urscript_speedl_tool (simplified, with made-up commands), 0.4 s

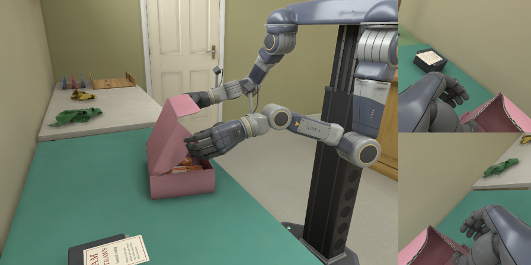R -81 289 1016, -59 34 -73, -78 0 63, 36, tips 15 22 124, 21 73 125, 4 72 126, -12 73 122, -28 76 109. L -17 291 727, -84 35 41, 44 0 90, 38, tips 15 -20 124, 21 -74 125, 4 -73 125, -12 -73 122, -27 -74 109. Base. Camera 485, 0 35 94, 100 0 0

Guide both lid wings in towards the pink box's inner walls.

right: speedl(in_tool([0.000, 0.000, 0.063, 0.00, 0.00, 0.00]), a=5)
right: rq_move(198)
right: set_thumb([0.000, 0.013, 0.000])
right: set_index([0.000, -0.017, 0.000])
right: set_middle([0.000, -0.020, 0.000])
right: set_ring([0.000, -0.022, 0.000])
right: set_little([0.000, -0.017, 0.000])
left: speedl(in_tool([0.001, -0.001, 0.063, 0.02, 0.00, -0.01]), a=5)
left: rq_move(181)
left: set_thumb([0.001, -0.011, 0.000])
left: set_index([0.000, 0.011, 0.000])
left: set_middle([0.000, 0.012, 0.000])
left: set_ring([0.000, 0.020, 0.000])
left: set_little([0.000, 0.018, 0.000])
set_base([0.000, 0.000, 0.000])
